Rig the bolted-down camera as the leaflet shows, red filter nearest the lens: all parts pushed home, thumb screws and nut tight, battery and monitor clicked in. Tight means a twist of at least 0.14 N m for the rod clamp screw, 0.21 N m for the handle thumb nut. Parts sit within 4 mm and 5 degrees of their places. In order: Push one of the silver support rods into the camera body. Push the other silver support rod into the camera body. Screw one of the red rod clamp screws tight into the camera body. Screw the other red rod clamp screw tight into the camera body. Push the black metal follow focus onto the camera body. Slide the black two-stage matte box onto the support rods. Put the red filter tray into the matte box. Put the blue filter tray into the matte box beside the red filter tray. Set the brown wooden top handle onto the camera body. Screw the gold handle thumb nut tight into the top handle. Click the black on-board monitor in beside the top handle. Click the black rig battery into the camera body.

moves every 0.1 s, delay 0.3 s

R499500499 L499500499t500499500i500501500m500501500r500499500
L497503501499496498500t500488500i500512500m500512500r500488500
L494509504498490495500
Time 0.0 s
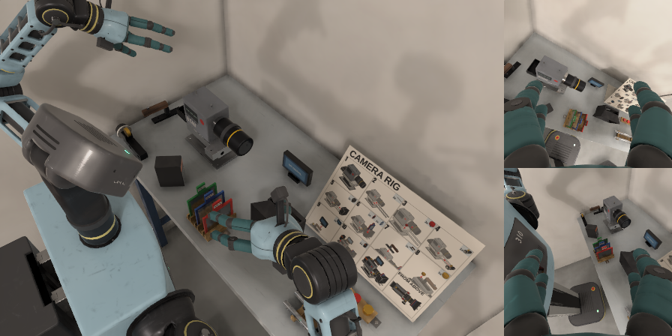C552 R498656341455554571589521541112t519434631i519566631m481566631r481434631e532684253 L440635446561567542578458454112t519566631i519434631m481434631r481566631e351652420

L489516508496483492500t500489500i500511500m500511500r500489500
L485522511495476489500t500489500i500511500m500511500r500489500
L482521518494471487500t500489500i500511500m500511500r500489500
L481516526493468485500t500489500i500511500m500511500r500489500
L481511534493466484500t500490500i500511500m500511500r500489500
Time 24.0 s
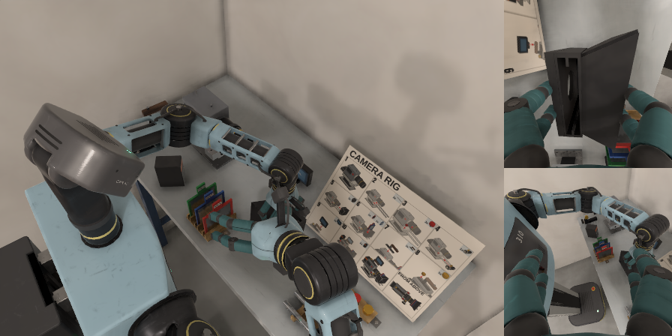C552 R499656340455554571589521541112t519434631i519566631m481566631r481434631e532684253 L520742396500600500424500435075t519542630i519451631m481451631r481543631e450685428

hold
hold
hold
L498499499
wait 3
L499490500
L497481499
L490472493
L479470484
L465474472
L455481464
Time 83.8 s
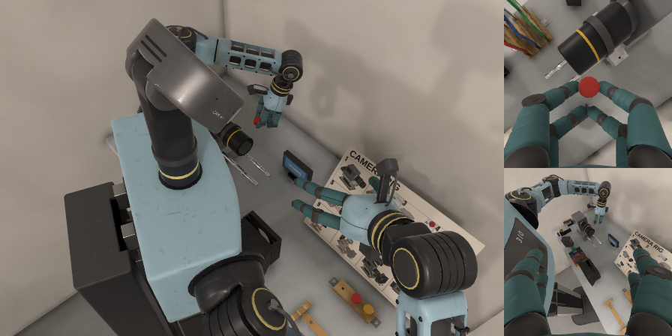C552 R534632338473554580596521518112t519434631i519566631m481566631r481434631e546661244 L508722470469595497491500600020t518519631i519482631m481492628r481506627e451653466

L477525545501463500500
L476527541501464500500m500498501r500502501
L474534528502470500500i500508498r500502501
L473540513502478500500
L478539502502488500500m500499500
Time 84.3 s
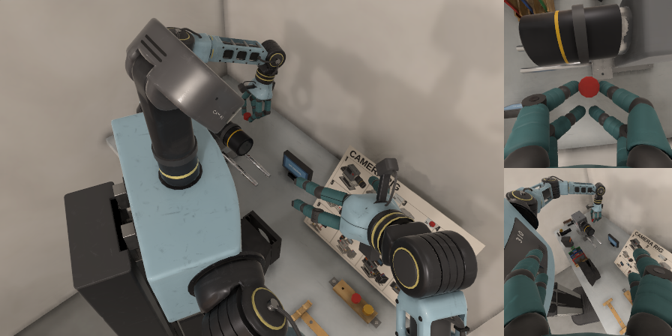C552 R534632338473554580596521518112t519434631i519566631m481566631r481434631e546661244 L499733489475595480440501580021t518520631i519482631m481489628r481509628e449654466

L486534497t500495498m500499500r500501500
L493521496i500507497m500498500r500501500
L497511497t500496499
Lt500494499i500510497m500501500r500499500
L499500499t500491498i500515495m500506498r500494498
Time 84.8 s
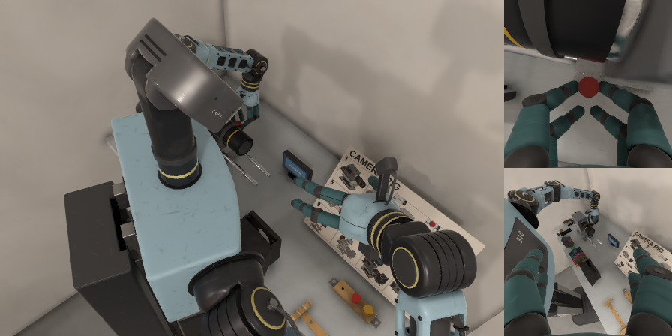C552 R534632338473554580596521518112t519434631i519566631m481566631r481434631e546661244 L491748494480595476422500563021t518519631i519482631m481488629r481511629e449658465

Lt500489496i500517493m500509496r500491496
Lt500490496i500515494m500506497r500494497
Lt500493497i500512496m500500501r500501500
Lt500495499i500510497m500496502r500504502
L500499497
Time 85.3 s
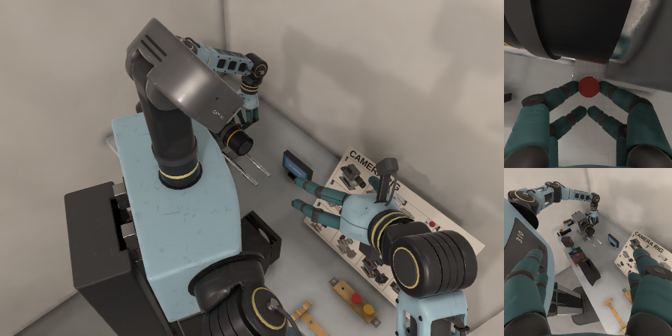C552 R534632338473554580596521518112t519434631i519566631m481566631r481434631e546661244 L490750494480595476422500563020t518519631i519482631m481492627r481506627e449659465

Lt500493498i500512496m500499500r500500501
Li500511497r500499500
Lt500493498i500510497r500500499
L500499499t500494498i500509497m500499500r500502500
Lt500495499i500509497m500498501
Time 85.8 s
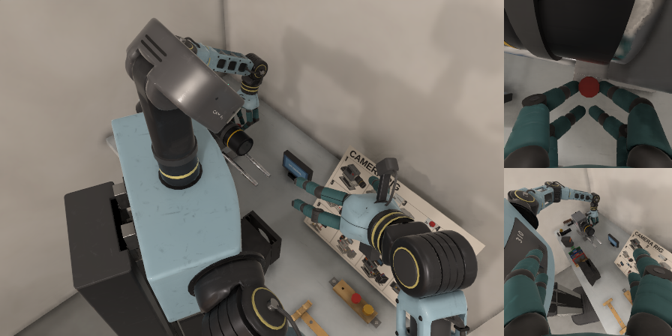C552 R534633338473554580596521518112t519434631i519566631m481566631r481434631e546661244 L490750493480595476422499563021t518520631i519483631m481489628r481508629e449659465

hold
L500500498t500493498i500511496m500501500r500499500
L501501497
L501503497t500493498
L500504498t500494498i500510497m500501500
L500504498i500509497m500499500r500501500
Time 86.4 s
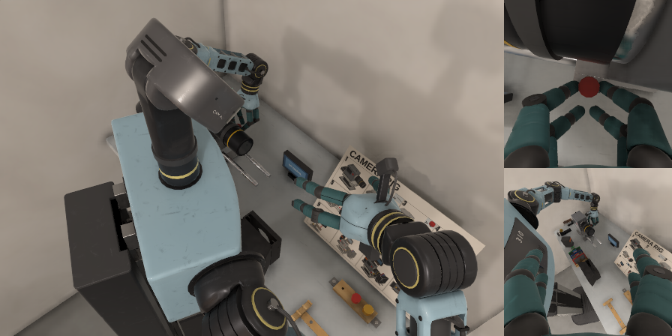C552 R534633338473554580596521518112t519434631i519566631m481566631r481434631e546661244 L491750493480595476422500563021t518520631i519482631m481488629r481510628e449659465

L499504499t500495499m500498501r500502501
L499503499500500499500i500508498r500503501
Li500508497r500502500
L500500499500503499500r500501500
L501500498500510500500m500498500r500501500
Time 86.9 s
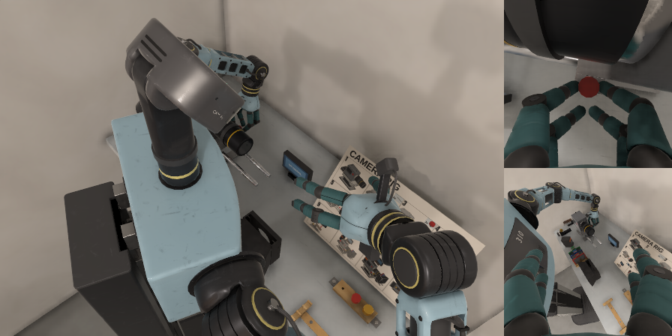C552 R534632338473554580596521518112t519434631i519566631m481566631r481434631e546661244 L491752493480595476422500563021t519520631i519482631m481489629r481509628e450660465

L502499497500517500500t500496499i500507498
L503499496500521500500
L503499495500523500500t500495498i500509497m500501500r500499500
L502498495500524500500t500494498i500511497m500503499r500498500
L502498495500523500500t500493498i500511496m500504499r500497499
